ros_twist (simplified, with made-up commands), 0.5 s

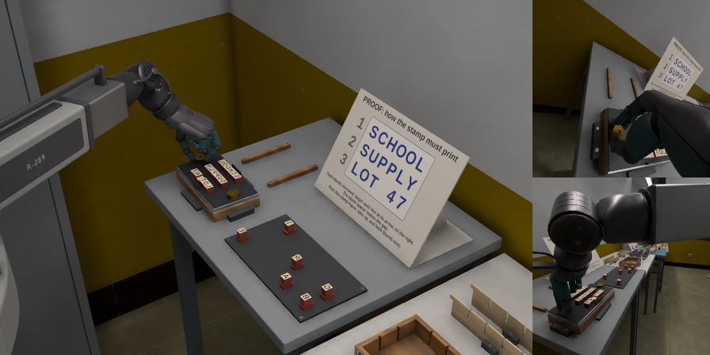R 595 357 55, -1 2 -100, 91 -41 -1, 18, tips 15 30 121, 24 62 123, 6 64 123, -8 29 65, -17 31 57. Base. Camera 175 -1033 963, 32 76 -56, 91 -41 -4

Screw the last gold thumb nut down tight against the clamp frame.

twist: {linear: {x: 0.000, y: -0.004, z: 0.001}, angular: {x: -0.01, y: 0.01, z: -2.17}}
gripper: {position: 0.003}
thumb: {thumb_x: -0.002, thumb_y: 0.002, thumb_z: 0.000}
index: {index_x: 0.001, index_y: 0.001, index_z: 0.000}
middle: {middle_x: 0.000, middle_y: -0.001, middle_z: 0.000}
ring: {ring_x: 0.000, ring_y: 0.000, ring_z: 0.000}
little: {little_x: 0.000, little_y: 0.000, little_z: 0.000}
cmd_vel: {linear: {x: 0.000, y: 0.000}, angular: {z: 0.000}}
